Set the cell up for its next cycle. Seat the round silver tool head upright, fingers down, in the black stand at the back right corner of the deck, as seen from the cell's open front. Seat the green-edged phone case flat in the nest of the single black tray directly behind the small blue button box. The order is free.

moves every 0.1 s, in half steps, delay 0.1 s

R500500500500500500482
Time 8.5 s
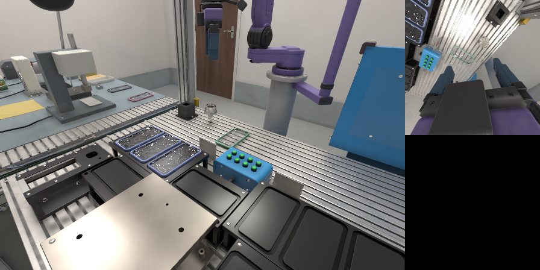C531 R511532421500600500493500600094e557447462

R500510503500508503500
R498526510498520510500
R498534516500528514500
R498536516501532516500
R498536516501532516500
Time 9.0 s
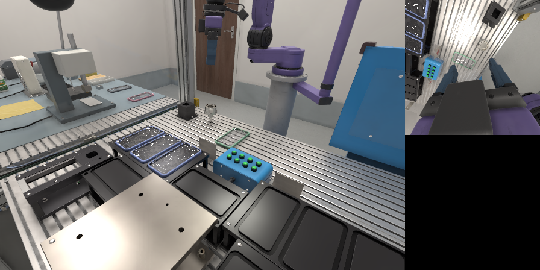C531 R510537423493600501509500600076e558447462

R498536516502530514500
R498536516505530514500
R500538517505532514500
R498538518505532514500
R498536518505530514500
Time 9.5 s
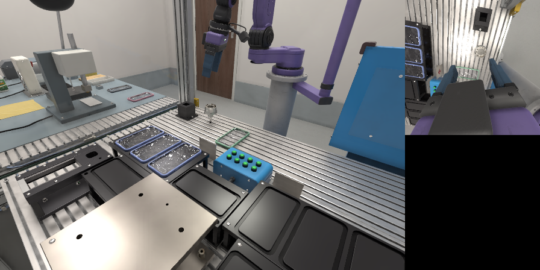C531 R510548428480598509539500592076e558447459

R501534516507530513500
R501536516507532513500e471506464
R500536517508532512500e464508462
R501536516510532513500e461512457
R501536516511532512500e463516452
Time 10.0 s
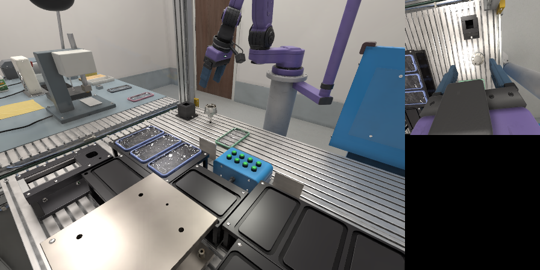C531 R510558432473593523564500577076e551448449

R501538516510532510500e463522450
R501540516510532510500e462528448
R501542516511530509500e462534448
R502546514508522506500e466538455
R503548509503510503500e473538465
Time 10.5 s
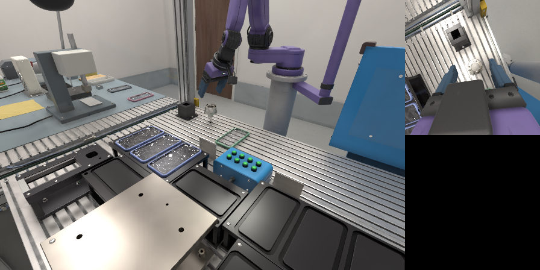C531 R510569437473587541583500556076e540455435

R503534503501504501500e484526480
R501514501
hold
hold
R500522497499498499500
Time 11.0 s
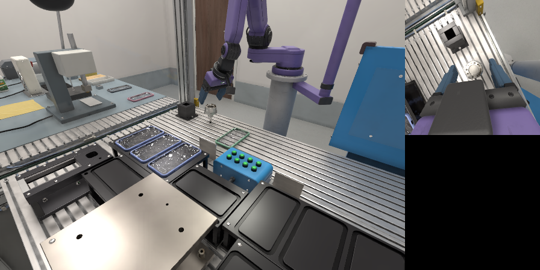C531 R510575438473586543585500553076e536461429

R500542497e485534481
R500540497e489534486
R501528499
R500514500
R500504500
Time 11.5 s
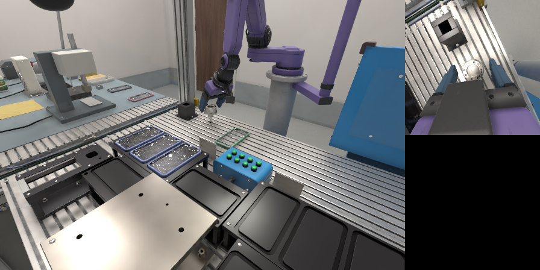C531 R510584437473587542584500554076e533468426

hold
R500500500500500500460
R500500500500500500460
R500500500500500500460
hold
R500500500500500500460
R500500500500500500490
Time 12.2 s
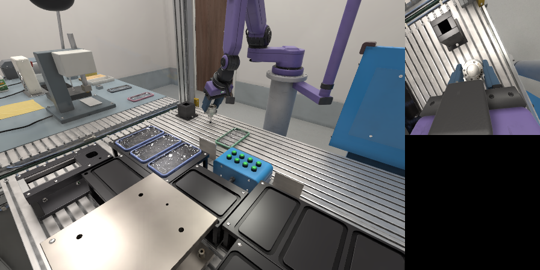C531 R510584437473587542584500554046e533468425

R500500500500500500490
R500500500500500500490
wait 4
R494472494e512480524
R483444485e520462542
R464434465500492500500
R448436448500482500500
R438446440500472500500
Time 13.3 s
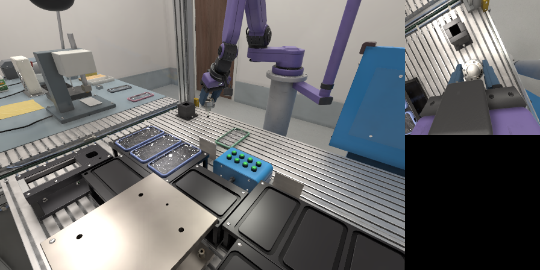C531 R506574433473587541583500556046e536462432

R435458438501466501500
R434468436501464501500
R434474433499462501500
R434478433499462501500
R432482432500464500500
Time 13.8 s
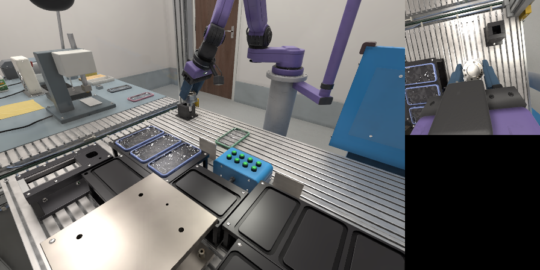C531 R488563416461587531562500578046e535461432

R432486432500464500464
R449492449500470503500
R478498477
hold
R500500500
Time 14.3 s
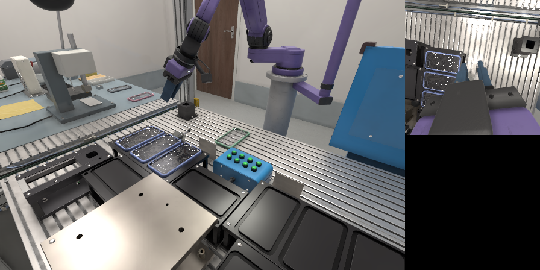C531 R474560401454587520539500592009e531464428

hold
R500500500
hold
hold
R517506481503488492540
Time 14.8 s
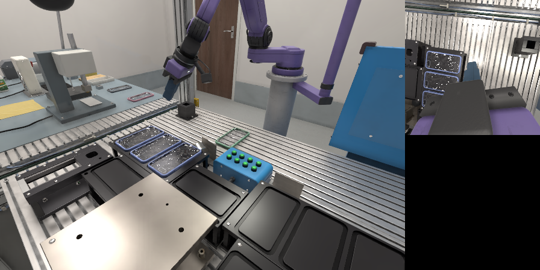C531 R474560401454587519539500592000e531464428

R535512464507476485540
R541514459510472482540
R539514460513472482540
R539514460512474483540
R539514460513474485525
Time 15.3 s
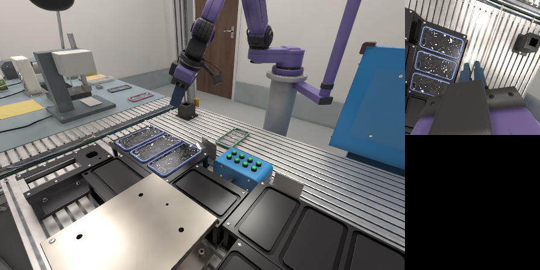C531 R482563393462591518519489598027e532465423

R536514463514472486500
R536512463514472486500
R535512464516474488500
R535512464517472489500
R535514467517472489500
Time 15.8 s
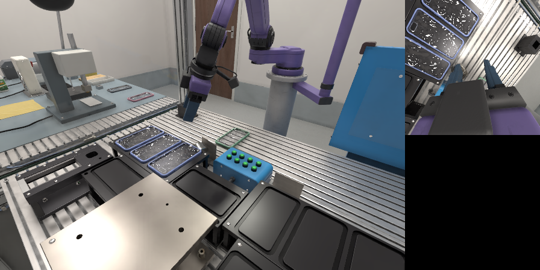C531 R493566382469593522491474596052e535468413

R533514465517472492500
R532516467517472492500
R531520468519472493500
R528526468517474495500
R525532471516476496500
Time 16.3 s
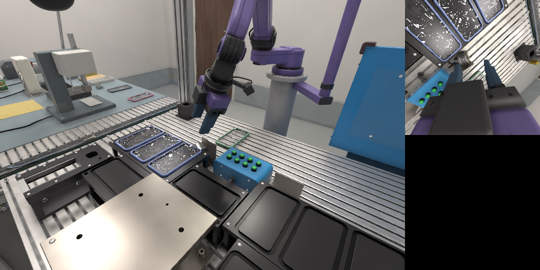C531 R502571373470591530463460584052e539474402

R512540486510484499500
R500542500
R497526503
hold
hold
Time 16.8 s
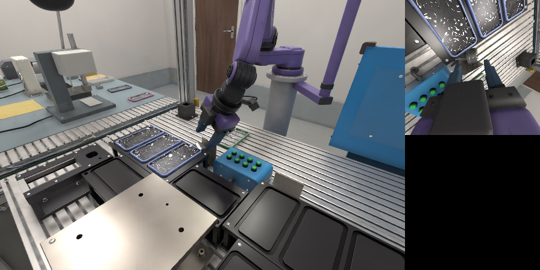C531 R505580369467589533453455576052e540481394

hold
R490522510503502500500
R481542518504504502500
R483540517
R488528511
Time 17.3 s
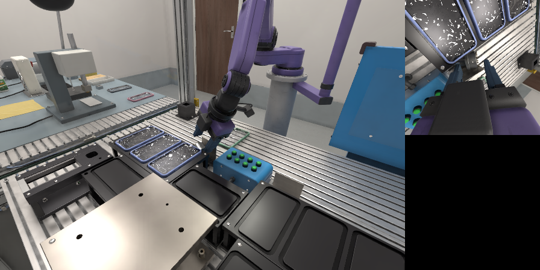C531 R502586372467588535455453576052e538484393

R493514507
hold
hold
R501500499500500500460
R500500500500500500460
R500500500500500500460
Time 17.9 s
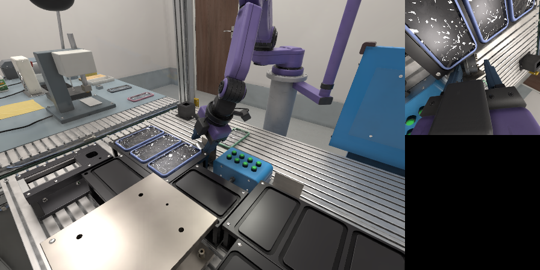C531 R501589373467588535455453576052e536486393

R500500500500500500465
hold
hold
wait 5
R496488504
R486476511
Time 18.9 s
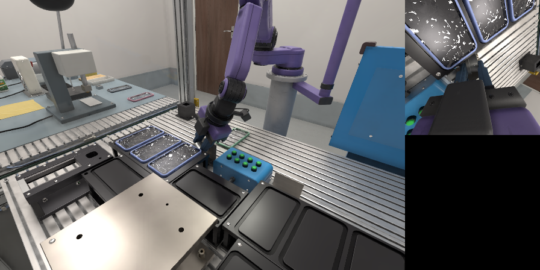C531 R501588373467588535455453576027e536486393

R468480527
R458490543
R462498553501492501500
R470500556503484503500
R480500557504476502500
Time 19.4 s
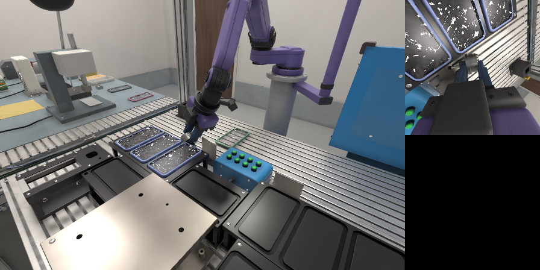C531 R492585383465588534452453574027e532482400

R490500559504470502500
R497502558504468504500
R501504557504468504500
R505510545504476502500
R505516534503484500500
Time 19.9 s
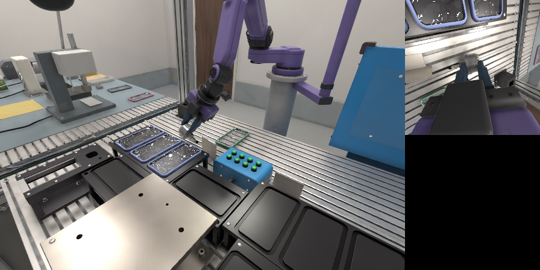C531 R490586399454585525435449556027e531477410

R502518517
R500516506499498501527
hold
hold
hold
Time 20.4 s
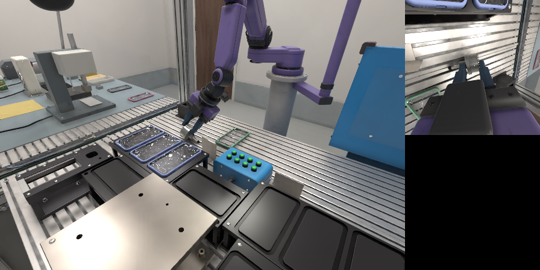C531 R491589402453585523432448552047e530478412

R501498499501502499500
R510484496502508496500
R517470495500514494500
R513476499502522490500
R504486504500528486522
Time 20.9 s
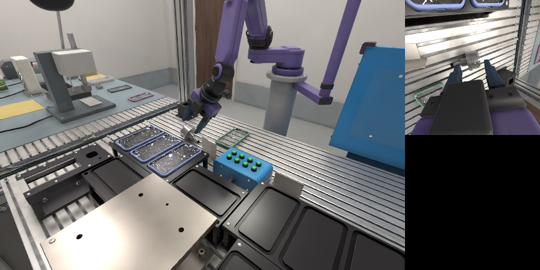C531 R493585402458587527435450557054e531476412

R500492506499532484500
R501494507499534484500
R500496506498532486500
R497498506498532486500
R497498506496532484500
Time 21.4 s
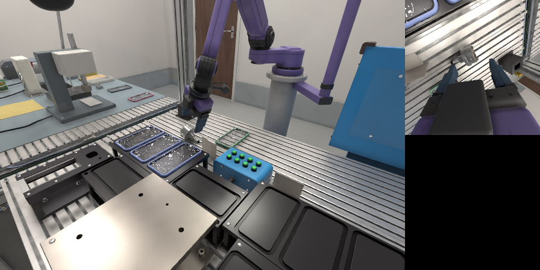C531 R493583403480591535449460576076e527474413

R498498504495532486500
R498498504495532486500
R496498504493532487500
R496498504493532487500
R496500504492534488500
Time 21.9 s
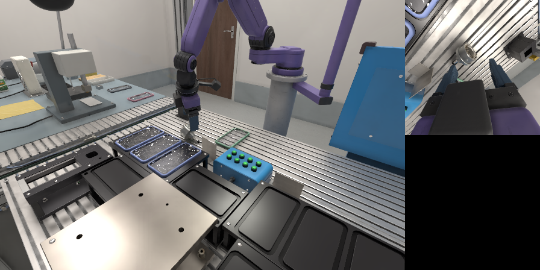C531 R492583405504594533470470591076e520476416

R497500503492534488500
R496500501492532488500
R496500501490532490500
R494502503489532491500
R494502500489532491500
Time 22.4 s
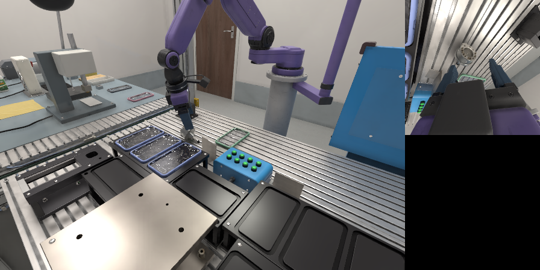C531 R492583405523595520498480598076e514478421

R494504500489534491500
R494504500489534491500
R494504500489532494500
R494504500489532494500
R496506498487534495500
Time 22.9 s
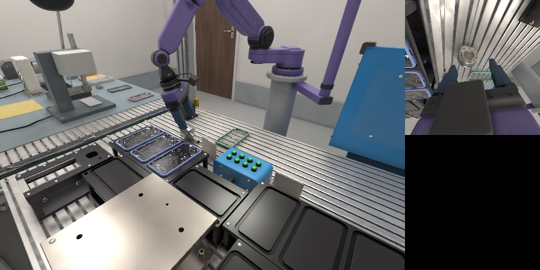C531 R490584405534594501528489595076e509479428

R494506497487534495500
R493506498487532495500
R490508501486532497500
R489510503489528497500
R493506501493516498500
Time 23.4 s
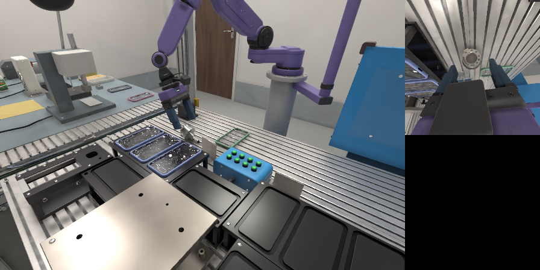C531 R488586405534591478556499583076e506480435

R497502500497506500500
hold
hold
R503520500500502500500
R504540502500504500500
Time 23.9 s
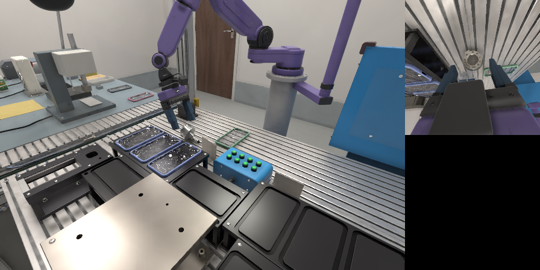C531 R487587405533591474561500580076e504480436

R503538500
R500526500500502500500
R500514500
hold
hold
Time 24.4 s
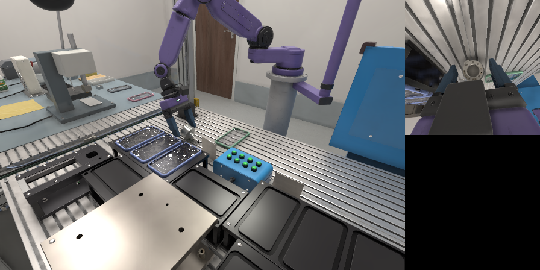C531 R488595405533591474562500578076e502486435

R500500500500500500460
R500502500500500500460
R500500500500500500460
hold
R500500500500500500460
R500500500500500500490
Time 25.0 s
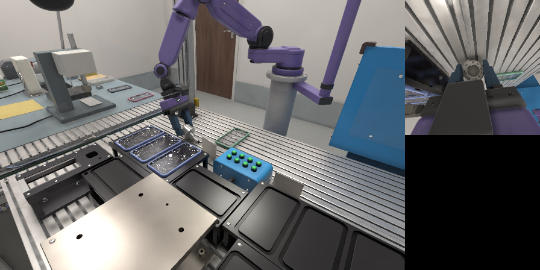C531 R488595405533591474562500578047e502486435

R500500500500500500490
R500500500500500500490
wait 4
R500470500
R500438500500498500500
R499416501506492506500
R497406503511486514500e554434510
R493412501514482520500e559438507
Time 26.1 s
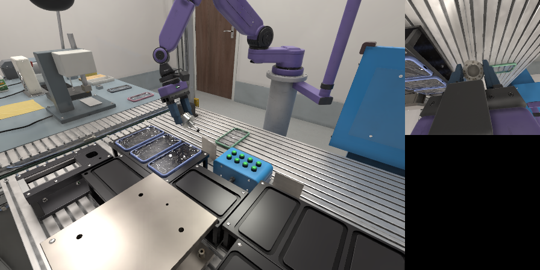C531 R487580405530593478559500581047e507477437

R489424500516480523500
R483430491515478524500
R475438482513478526500
R460462469513478526500
R446488455512478527500
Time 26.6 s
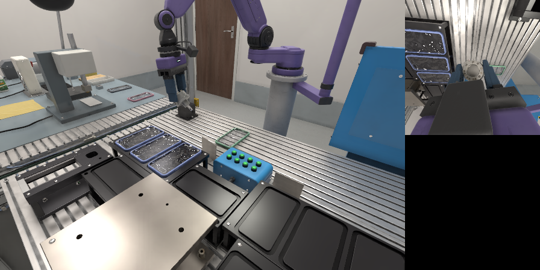C531 R482561403510599495542500591047e521464436

R438498449511478529500
R438500449509478530500
R439498448506478530500
R441498446506478530500
R439498448505478528500
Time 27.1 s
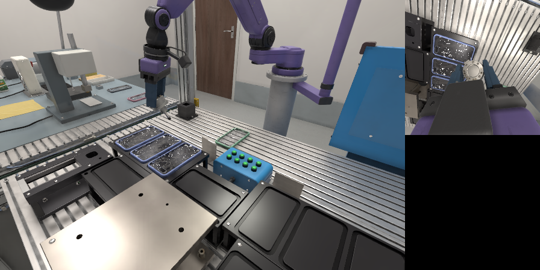C531 R465560389482598504521500598047e520469425

R439498445503478530500
R439496445502478531500
R439496445502476531500
R439496445499478531500
R441498443498478530500
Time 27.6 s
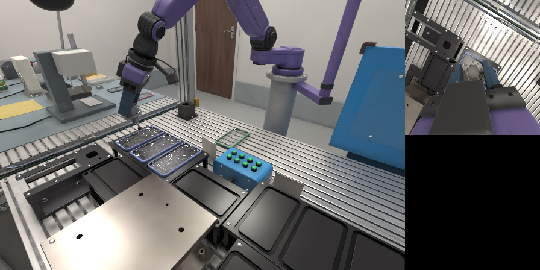C531 R448560373454589500500499600047e518476415

R436500442498478530500
R435502438496480528500
R441508440497486517500
R446514449498494507500
R463518464
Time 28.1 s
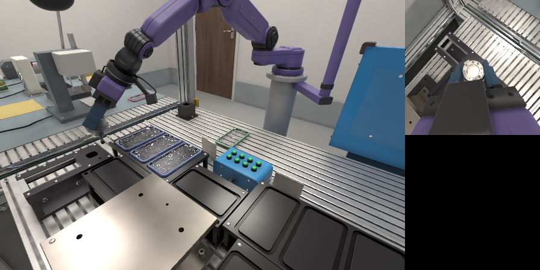C531 R431561357437577490483500599047e513489407

R478520480
R489514491
hold
hold
hold
R497524503499500501500
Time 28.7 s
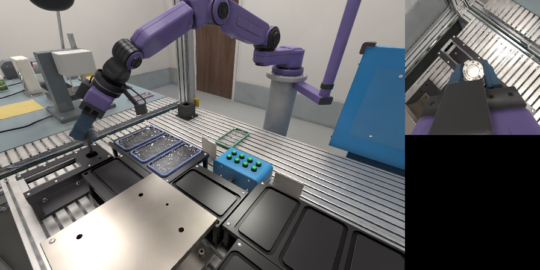C531 R427564353437577489483500599047e511500402

R496548504
R497554503499500501500
R500544500
R500532500
R501522499
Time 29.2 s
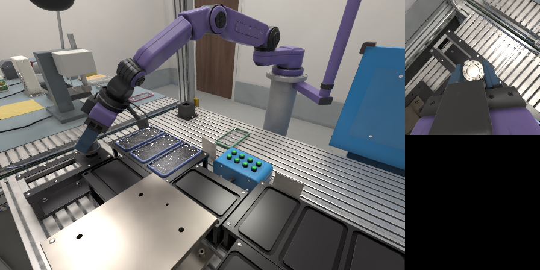C531 R426575353436576489483501599047e509505402

hold
R500502500
hold
hold
R500502500500500500519
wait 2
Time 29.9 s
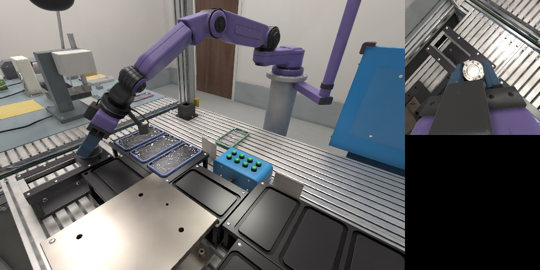C531 R427577353436576489483500599047e509507401

hold
hold
hold
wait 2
R500468500
R506440503
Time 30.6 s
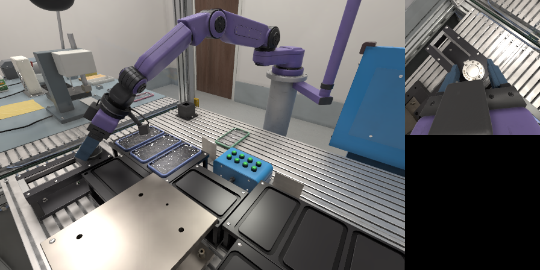C531 R427577353436576489483500599066e509507401

R534442515500498497500
R563458528502494493522
R581476539503488489500
R594494543503484483500
R601502545505482479500
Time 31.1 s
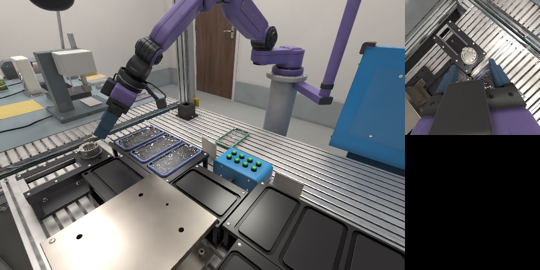C531 R441565360441580485476501597087e515487408

R604504545508480479500
R602506546508480479500e533450543
R602506546508480479500
R602508546510480479500
R602510546510480479500
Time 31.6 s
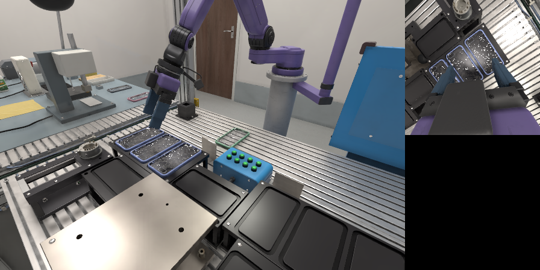C531 R469566373461590482459501591088e524470420

R601512548509480480500
R602514546510478482500
R601518548513478482500
R599522546513480482500
R599528546513480482500
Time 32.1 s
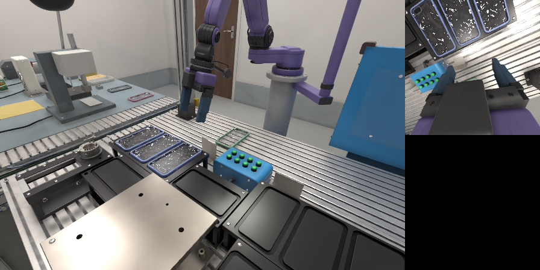C531 R497569386480597485442500581088e533461427

R598534548515480481500
R594542546516480482500
R591550543516480485500
R580556537513482488500
R567562533509488489500
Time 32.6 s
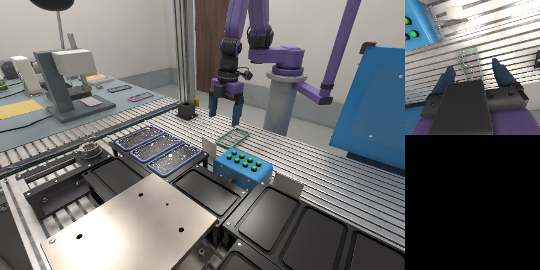C531 R523580398496600497427500569088e538461425

R545562524506494494500
R522554512
R510534504
hold
hold
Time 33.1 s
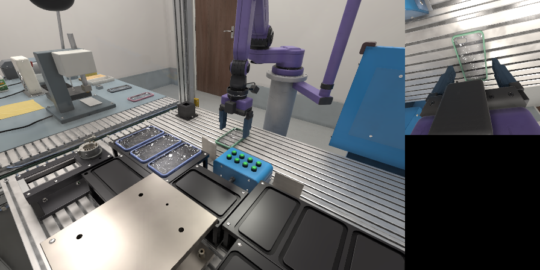C531 R531594403500600500425500566088e536470413

hold
hold
R499516499
R499528499500498500500e489528488
R499526499e493526493
